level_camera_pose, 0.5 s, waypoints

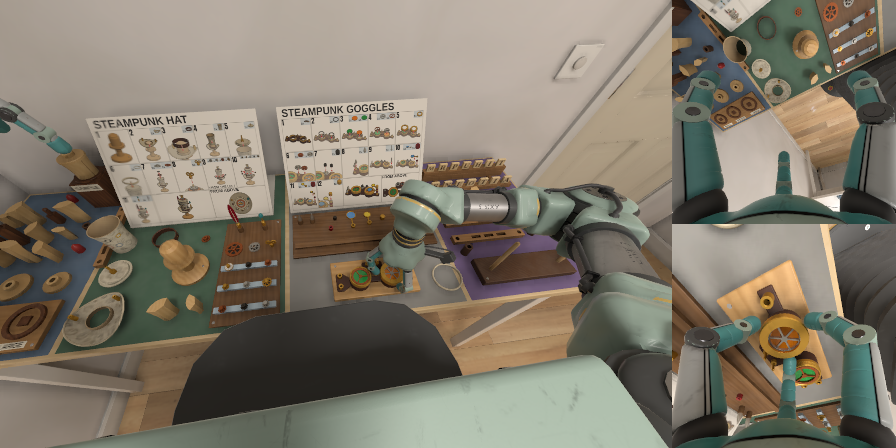R 139 537 270, 0 100 0, -74 0 -67, 60, tips 0 -38 146, 34 14 146, -29 26 146. L -473 203 288, 0 100 0, 99 0 14, 142, tips 0 82 147, 71 -41 147, -71 -41 147. Base. Head -8 52. Camera 1387, 0 79 61, 100 0 0
R535634318500600500426500433060t500500500i500500500m500500500 L382551322500600500599500514142t500500500i500500500m500500500 B500500500 E500500

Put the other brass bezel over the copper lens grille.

R534588318500600500426500433062i500506501m494494501
